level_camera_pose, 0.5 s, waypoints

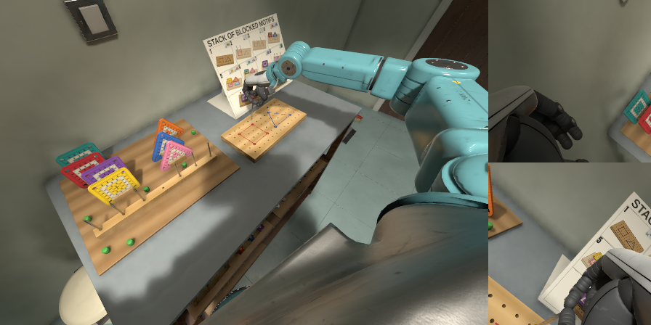R 30 405 580, -8 99 8, -69 -11 71, 0, tips 17 37 106, 19 53 108, 6 44 67. L -504 143 144, 0 100 0, 55 0 -83, 23, tips 15 -28 124, 24 -65 125, 6 -65 125. Base. Head -33 52. Camera 525, 0 79 61, 100 0 0
R507601395492599508431489571000t500500500i500500500m500500500 L374536286500600500555500417023t500500500i500500500m500500500 B500500500 E500500

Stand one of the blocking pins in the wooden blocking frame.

R509605394t501502499i501497499 Lt500501500
